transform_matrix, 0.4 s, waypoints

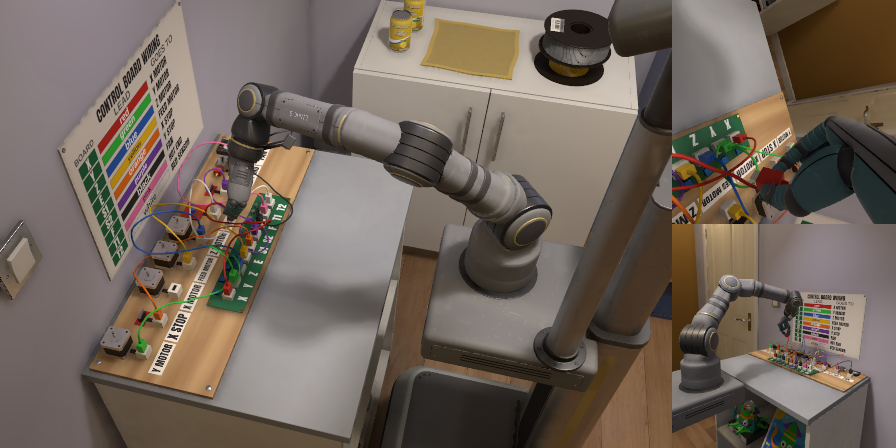R 567 72 1040, 40 -6 -91, -18 97 -14, 6, tips 13 26 104, 13 51 105, 6 38 53. Base. Camera 162 875 1960, 16 -66 -74, -97 -24 0
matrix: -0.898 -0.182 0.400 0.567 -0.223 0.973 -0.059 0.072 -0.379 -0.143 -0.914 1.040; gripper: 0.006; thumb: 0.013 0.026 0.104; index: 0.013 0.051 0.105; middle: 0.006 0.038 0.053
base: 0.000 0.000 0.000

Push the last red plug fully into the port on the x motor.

matrix: -0.791 -0.021 0.612 0.642 -0.037 0.999 -0.014 0.142 -0.611 -0.034 -0.791 1.030; gripper: 0.000; thumb: 0.014 0.037 0.101; index: 0.014 0.041 0.102
